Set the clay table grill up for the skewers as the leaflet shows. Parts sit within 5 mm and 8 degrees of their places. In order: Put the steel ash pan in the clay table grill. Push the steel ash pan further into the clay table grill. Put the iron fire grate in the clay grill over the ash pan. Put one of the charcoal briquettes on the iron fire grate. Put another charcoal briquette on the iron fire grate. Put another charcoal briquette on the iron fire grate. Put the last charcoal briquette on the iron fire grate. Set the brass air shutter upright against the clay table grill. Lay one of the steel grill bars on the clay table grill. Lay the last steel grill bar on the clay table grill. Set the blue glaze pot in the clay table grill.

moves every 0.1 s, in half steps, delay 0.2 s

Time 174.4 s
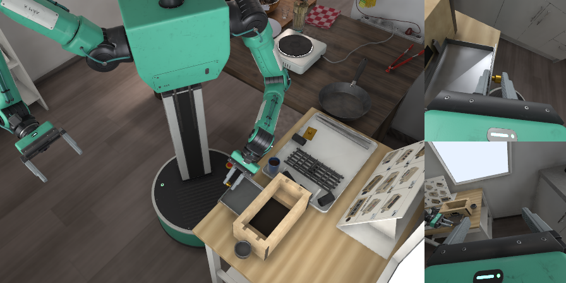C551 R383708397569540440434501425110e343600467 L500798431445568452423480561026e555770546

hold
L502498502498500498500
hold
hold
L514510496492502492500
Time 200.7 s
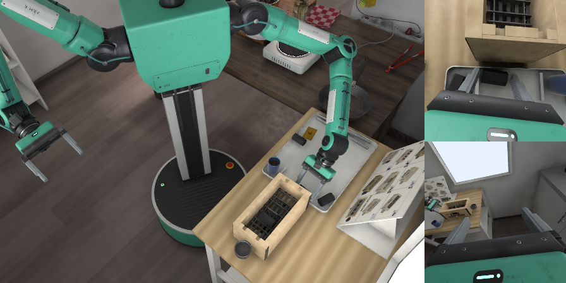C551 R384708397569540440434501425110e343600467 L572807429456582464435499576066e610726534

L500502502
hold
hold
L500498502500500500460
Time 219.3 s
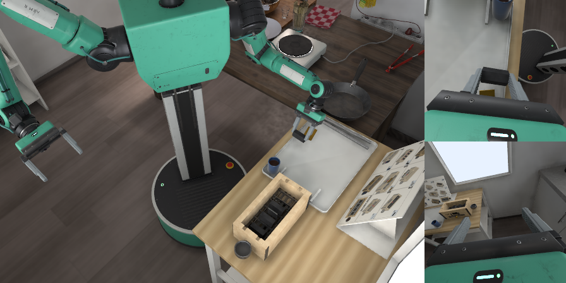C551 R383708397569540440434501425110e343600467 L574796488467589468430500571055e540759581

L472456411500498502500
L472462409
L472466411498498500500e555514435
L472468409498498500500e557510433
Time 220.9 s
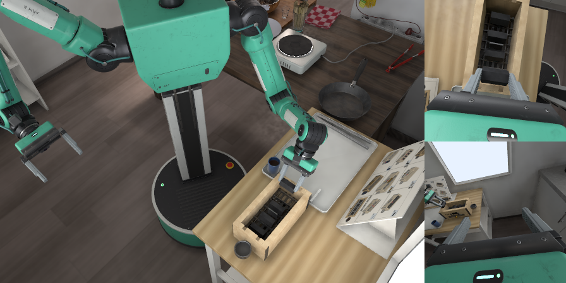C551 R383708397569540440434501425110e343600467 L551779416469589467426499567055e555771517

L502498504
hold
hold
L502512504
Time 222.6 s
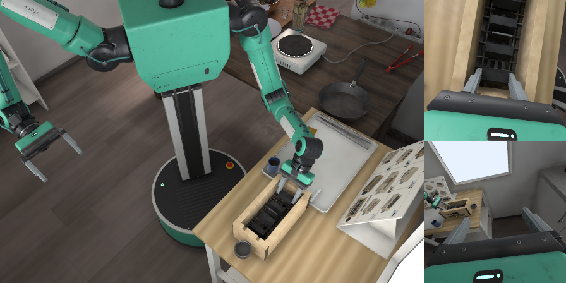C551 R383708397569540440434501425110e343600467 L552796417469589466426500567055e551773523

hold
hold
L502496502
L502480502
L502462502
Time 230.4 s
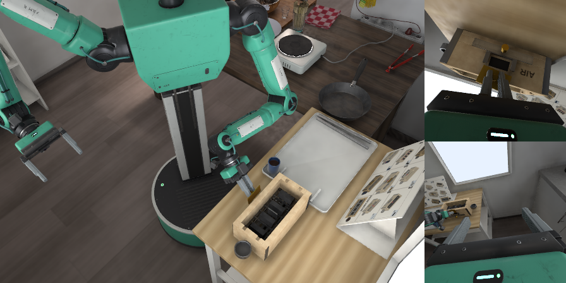C551 R383708397569540440434501425110e343600467 L521788416549565442567515573012e558770513

L506494498
L508498496
L510506498
L508512498
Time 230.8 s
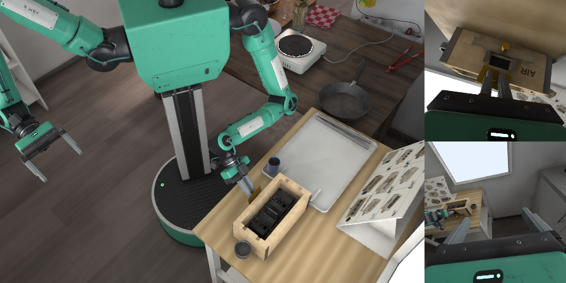C551 R383708397569540440434501425110e343600467 L522788415549565442567514573012e558770513

L504514500502500502500
L502512500502500504500
L500510500502500504500
L500512502498500508500
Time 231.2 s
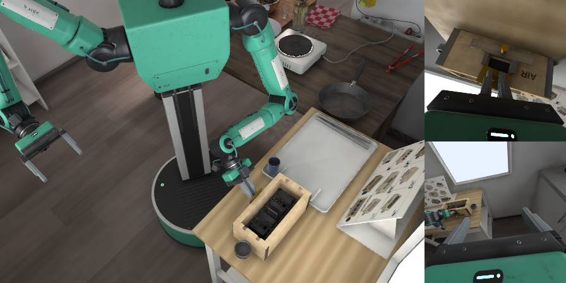C551 R383708397569540440434501425110e343600467 L523791415549566443567514573012e558770513

L500516504494500512500
L502522504492500512500
L502524504492500512500
L502520504
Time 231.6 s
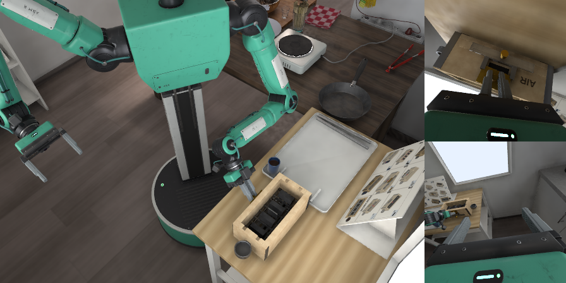C551 R383708397569540440434501425110e343600467 L523794415544568441565521573012e559770517

L500512504
L500506504
hold
hold
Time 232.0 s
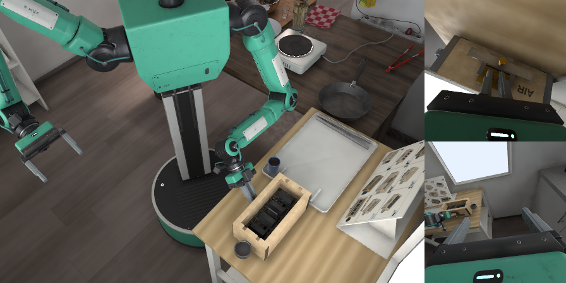C551 R383708397569540440434501425110e343600467 L523798415542568440565525572012e559770519

hold
hold
hold
L500496504
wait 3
L500498504500500500515
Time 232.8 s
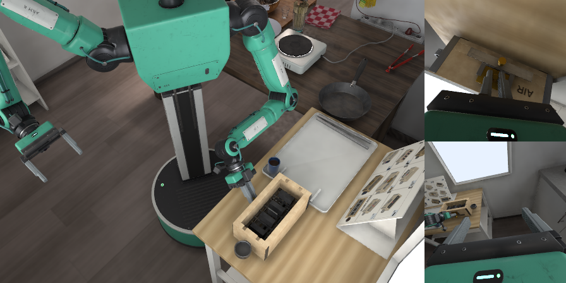C551 R383708397569540440434501425110e343600467 L523798415542568440565525572012e559770519

L500498504500500500509
hold
hold
L496494508
L484488516e496502500
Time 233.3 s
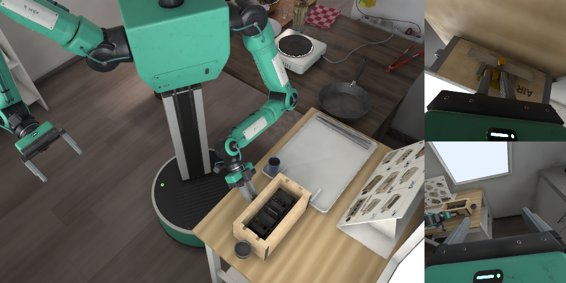C551 R383708397569540440434501425110e343600467 L523798415542568440565524572021e559770519

L479482528496494504500e492504508
L485476536490486510500
L501478544486480516500
L521482550482476520500
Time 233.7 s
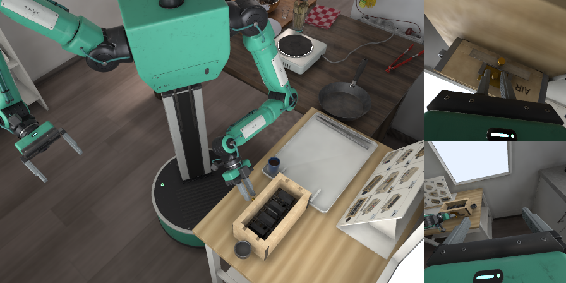C551 R383708397569540440434501425110e343600467 L519795419542568440562527574021e558771522

L539486553480474520500
L547488551482472520500
L549490549482472520500e519486564
L549492547480474520500e523482564
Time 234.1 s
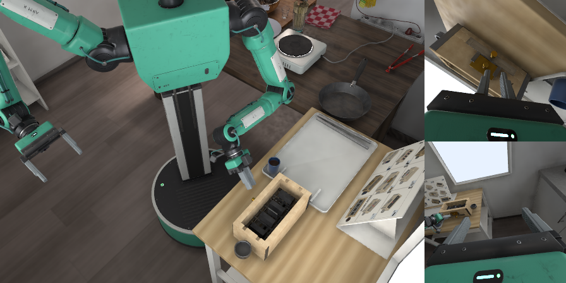C551 R383708397569540440434501425110e343600467 L524791429543567439544544578021e559770535

L549494545480474520500e519478566
L553494545482472520500e515476566
L553492545482472520500e515474566
L553494545480474520500e515474564
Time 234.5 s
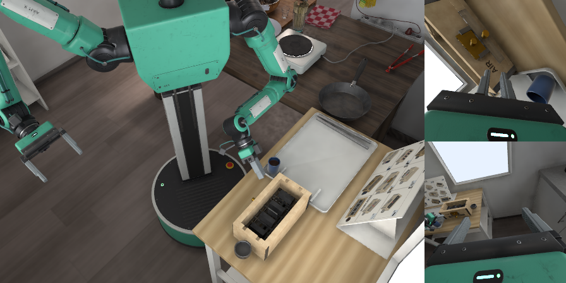C551 R383708397569540440434501425110e343600466 L535790438544566439519560578021e564766549

L553496545480474520500e515470564
L553496543482474520500e513468562
L553496543482472520500e511466560
L555498543480472522500e511464560
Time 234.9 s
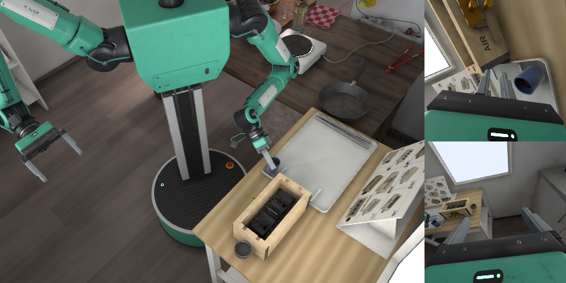C551 R383708397569540440434501425110e343600466 L546789447546565439495571571021e567759563

L553498543480474520500e493468564
L553498543480474520500e459478573
L553496543482472520500e429486575
L553498543482472520500e415490568
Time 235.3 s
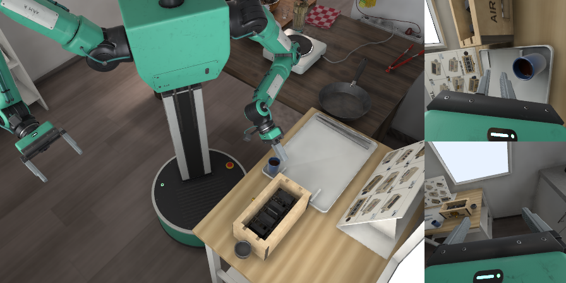C551 R384708397569540440434501425110e343600467 L558789456547564440470576557021e565753577

L555498543480474520500e405490562
L555500543480474520500e403494550
L555500541482472520500e403498536
L555500541482472520500e406502522
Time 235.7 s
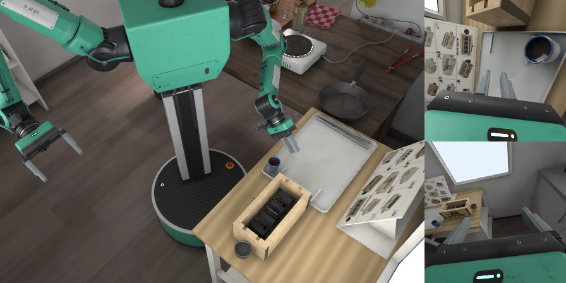C551 R383708397569540440434501425110e343601466 L569789464549564441448576539021e547751590

L555502541482472520500e408504514
L555502541480474518500e416508504
L555502541480474518500e422510496
L557502541482472520500e430514485
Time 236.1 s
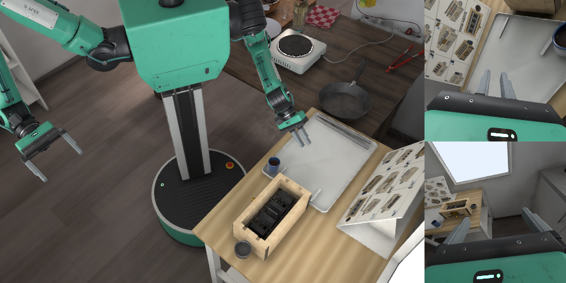C551 R383708397569540440434501425110e343600466 L581789472550565443431570518021e529751594

L557502541482472520500e438516477
L557504541480472520500e449518475
L555506541480474520500e464516477
L555506539482474520500e473518473
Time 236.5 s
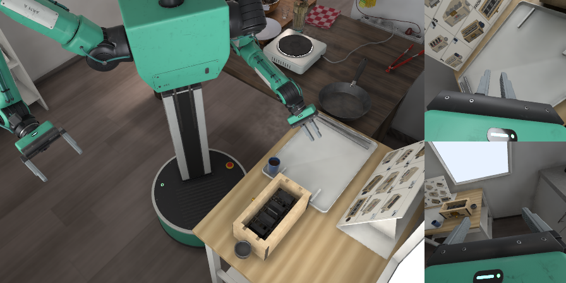C551 R383708397569540440434501425110e343601466 L592790480552565444420559494021e517754591

L557506539482472520500e488516478
L557508541482472520500e498514482
L555510541482472522500e491520470
L555512539480474522500e493522466
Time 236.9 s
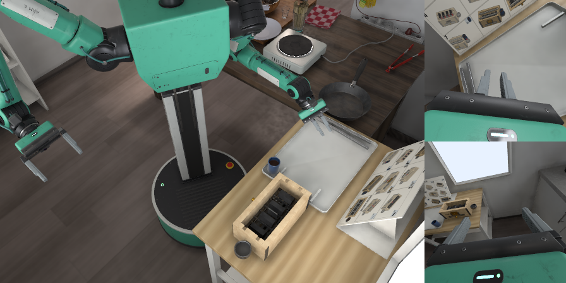C551 R383708397569540440434501425110e343601466 L604791488552565446415544471021e514757587

L555512539480474520500e497524464
L555516539482472520500e497530456
L551520537482472520500e501526458
L547524533482474520500e507524460
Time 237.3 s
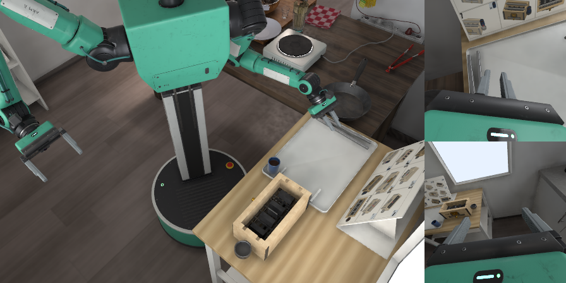C551 R383708397569540440434501425110e343601466 L616793496552567447417524449021e513762579

L539526527484474518500e499528448
L524530518486478516500e491528442
L512524510490484512500
hold
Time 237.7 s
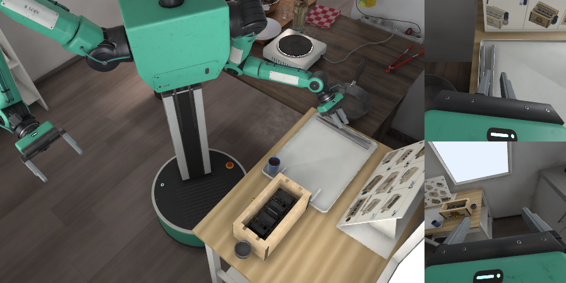C551 R383708397569540440434501425110e343600467 L625799502552568448426506433021e512768569

hold
L500498504500500500500
hold
hold
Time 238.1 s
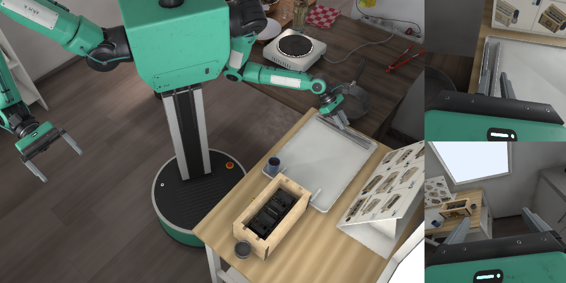C551 R383708397569540440434501425110e343600466 L625801502552568449430501429021e512768567

L500524498500500500492
L498546496
L496546498
L498530502
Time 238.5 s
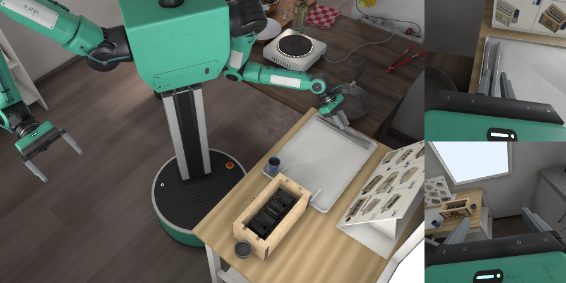C551 R383708397569540440434501425110e343600466 L625804502552569449430500429013e511769566

L500518502
L502512502
L502506502
L500502502
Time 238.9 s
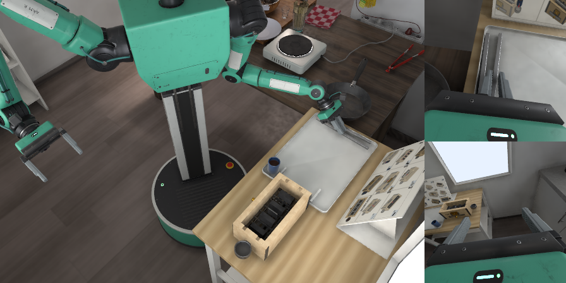C551 R383708397569540440434501425110e343600466 L625810502552568449430500429013e511769565

hold
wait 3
L502500500
hold
L500500500
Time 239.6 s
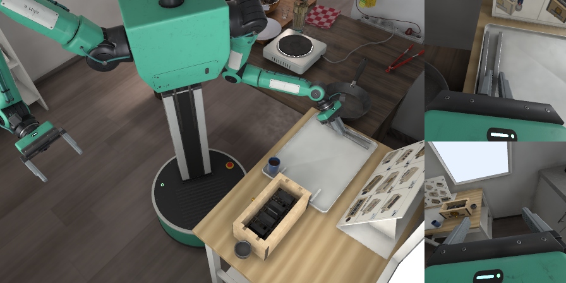C551 R383708397569540440434501425110e343600466 L625811502552569449430500429013e511769565

hold
hold
hold
L500500502500500500486
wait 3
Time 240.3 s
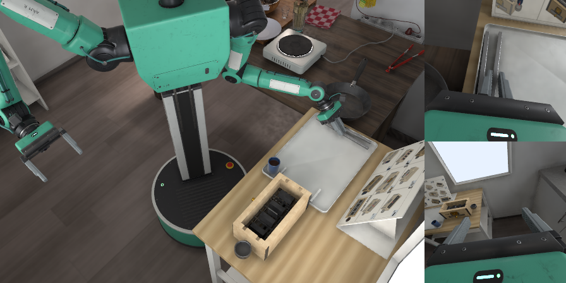C551 R383708397569540440434501425110e343600466 L625811502552569449430501429009e511769565

L500490502
L500474502
L494456492500506498500
L479442474500516498500e506490524
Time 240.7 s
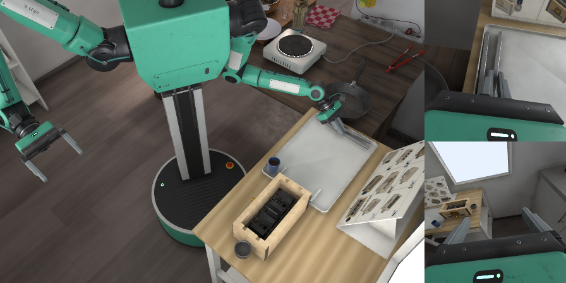C551 R384708397569540440434501425110e343600466 L625809502552569449430500429009e511769565

L461438453500526496500e509488530
L443444437500530496500e504490524
L435452425500532496500e502494516
L430458421500534494500e506496510
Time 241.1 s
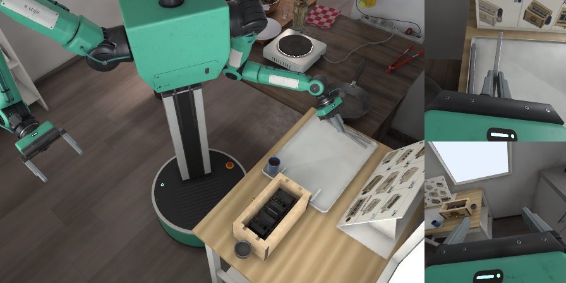C551 R383708397569540440434501425110e343601466 L617797493545568442419503441009e512767569

L428462419500534494500e508498506
L428464421500534496500
L428466421500534496500
L428468421500534496500
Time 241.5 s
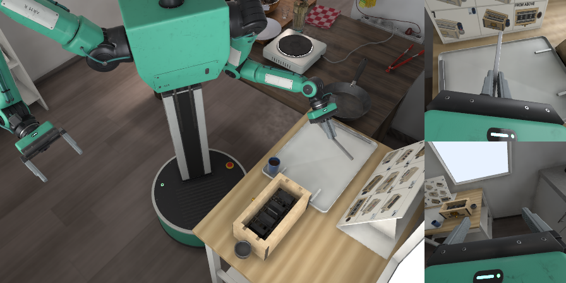C551 R383708397569540440434501425110e343600467 L602789476532567433408506462009e513767571

L428470421500534494500
L428472421502534496500e532510481
L426474419500532496500e536512475
L428476421500532496500e535514469
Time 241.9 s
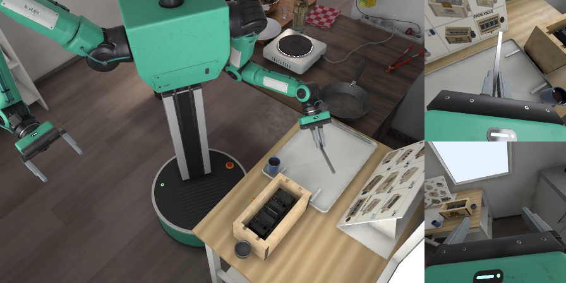C551 R383708397569540440434501425110e343600467 L586783459517567428402510486009e518769567

L426476421500534496500e535516461
L426478421500534496500e539516453
L426480421500534496500e539516447
L426482423500532496500e539516441
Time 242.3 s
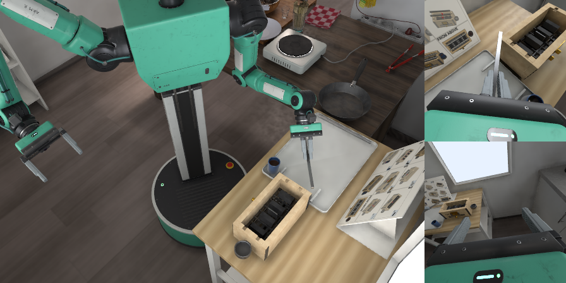C551 R383708397569540440434501425110e343600466 L570779442502567426401513510009e525772559

L426482421500534494500e539514435
L426486423500534496500e535512429
L426488423502532496500e533510425
L426492421502532496500
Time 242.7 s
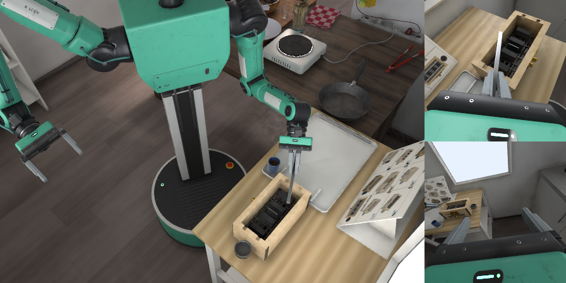C551 R383708397569540440434501425110e343600467 L554776426486568428407517533009e532775546

L428498423500534496500
L431504429500534496500
L443514443500530496500
L459526461500526496500
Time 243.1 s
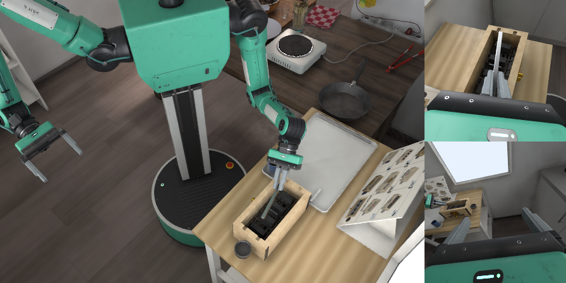C551 R383708397569540440434501425110e343600467 L539776410472570434418519555009e537776529

L478524482500518498500
L492512496
hold
hold
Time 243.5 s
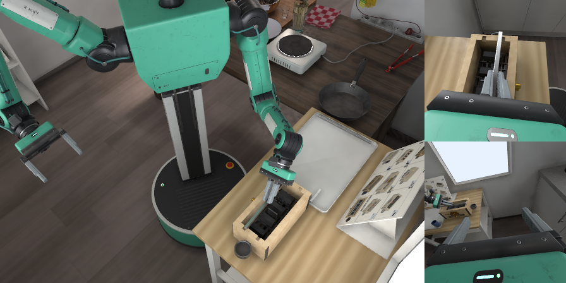C551 R383708397569540440434501425110e343600467 L532781404465570438427520565009e539776523

L502498502
L502502504500502500500
L502508508
L502512510
L502512506
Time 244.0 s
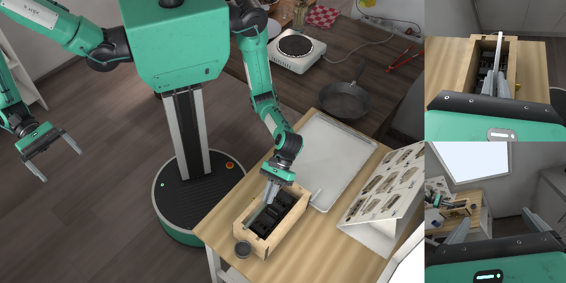C551 R383708397569540440434501425110e343600467 L532781404464570439428520566009e540776524

L500510504500502500500
L496508504500504500500
L494506502500504500500
L494506498500502500500
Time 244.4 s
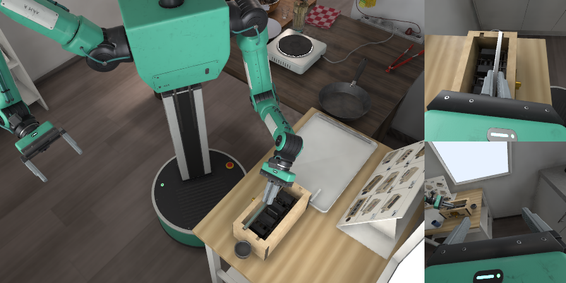C551 R383708397569540440434501425110e343600467 L532784405463570439428520566009e539776525

L496502496498500502500
L498502500496500504500
L498502502496498504500
L496502502498496504500
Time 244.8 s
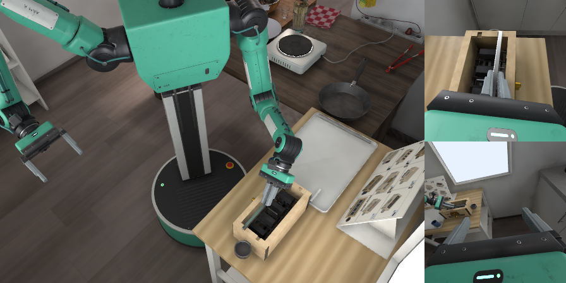C551 R383708397569540440434501425110e343600467 L532785405462570439429520567009e539776526

L498502502502496510500
L500502502508498516500
L502500500514500520500
L504500500516502520500
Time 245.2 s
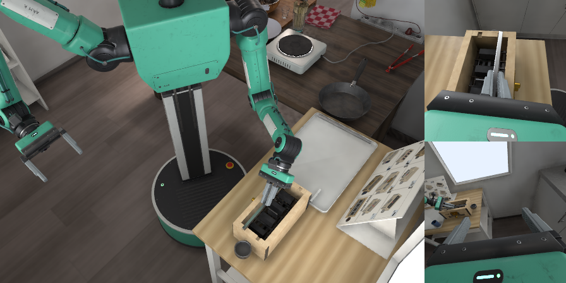C551 R383708397569540440434501425110e343600467 L531786405460568438426516566009e538776525

L504498500514502516500
hold
L502498502502500502500
hold
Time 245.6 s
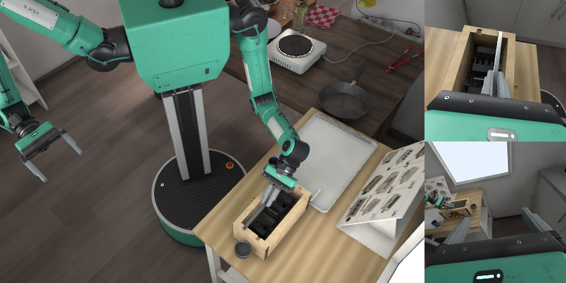C551 R383708397569540440434501425110e343600467 L532786404451569446426500567009e540776521

hold
L502498502500498500514
L502498502500498500507
L502500502500500500500
hold
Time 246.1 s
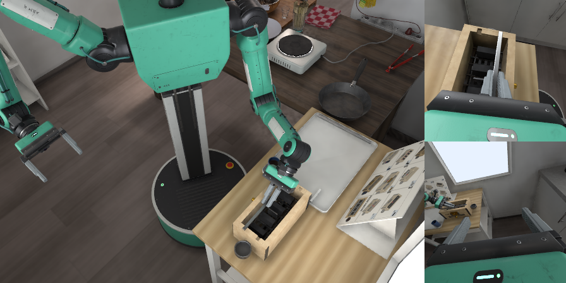C551 R383708397569540440434501425110e343600467 L532786404451569446425499566023e539776521

L500490504
L502472504
L512462516500508500500
L531464539500518500500
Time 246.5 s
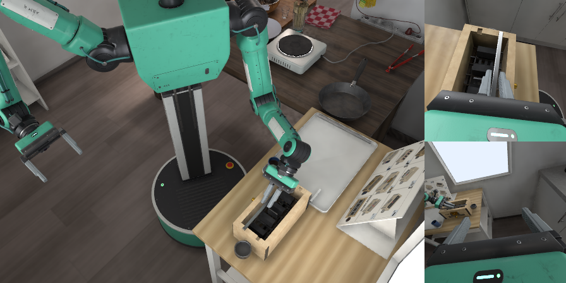C551 R383708397569540440434501425110e343600467 L532785405451569446426499567016e540776520

L551474563500526500500
L566486579500530500500
L570496589500534502500
L570504589500534502500
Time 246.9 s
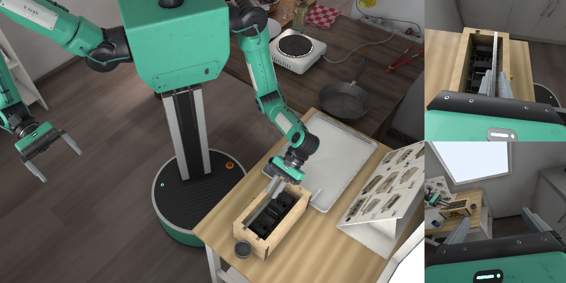C551 R383708397569540440434501425110e343600467 L539778413445569453435500576016e551773525

L572508589500536500500
L572510587500536500500e571466547
L572512589500534502500e587450556
L572514589500534502500e597436562
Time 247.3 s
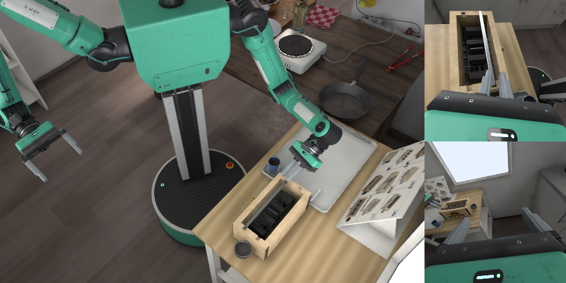C551 R383708397569540440434501425110e343600467 L555779431435569468456500590016e565768534

L572514589500534500500e595428558
L572514587500534500500e587422550
L570516587502534500500e583416544
L570516587502534500500e575418535
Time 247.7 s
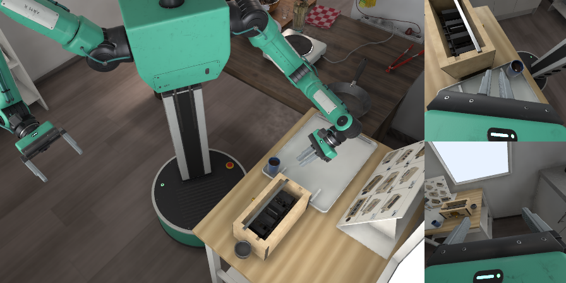C551 R384708397569540440434501425110e343600467 L570782449428568485480500598016e585753547

L572518587500534500500e569416529
L572518587500534500500e562414521
L572520587500534500500e552422513
L572520585500534500500e544430507
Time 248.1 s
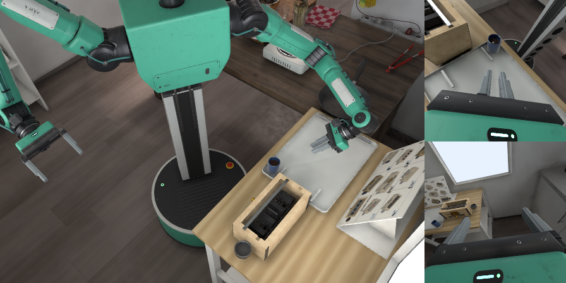C551 R384708397569540440434501425110e343600467 L586786467427568503504500600016e600735553

L572522587500534498500e538440501
L574522587500534498500e534442497
L572524585500534500500e528452491
L574526585500534498500
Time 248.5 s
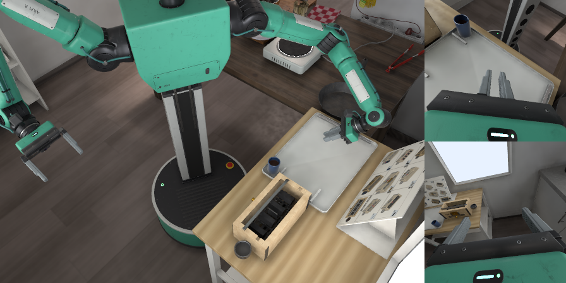C551 R384708397569540440434501425110e343600467 L602791485430568521529500596016e608721554

L570528583500534498500
L568528579500536498500
L559528569502534500500
L543528551502528500500
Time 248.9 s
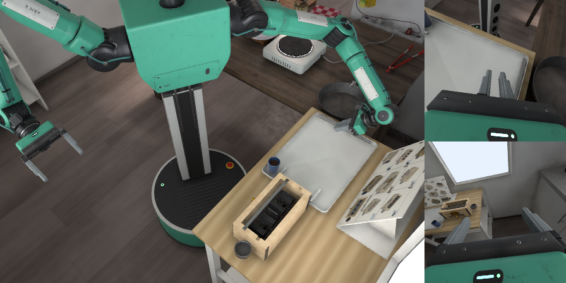C551 R384708397569540440434501425110e344600467 L617797502437568537551500586016e611717553

L525524532500520498500
L510512514
L500502504500504498500
hold
